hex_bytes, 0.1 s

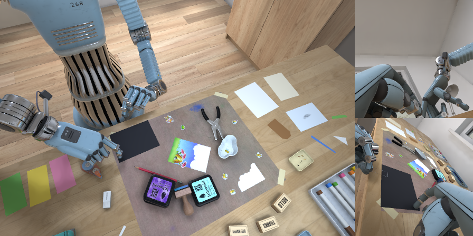R -220 615 243, -15 99 2, 98 15 -15, 73, tips 16 23 126, 16 155 127, 7 69 81, -9 63 72, -21 61 63. L -154 613 384, -35 24 -91, 10 97 22, 0, tips 18 -83 125, 18 -94 127, 7 -73 80, -9 -62 60, -22 -62 52. Camera 641, 3 86 51, 100 -4 0

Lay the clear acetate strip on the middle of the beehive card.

8018027FC8008008005648008008008008008008008008008008008008008008007A17B68037767C781BFFF8008008008008008007FE7F27F28007F27EE800800800
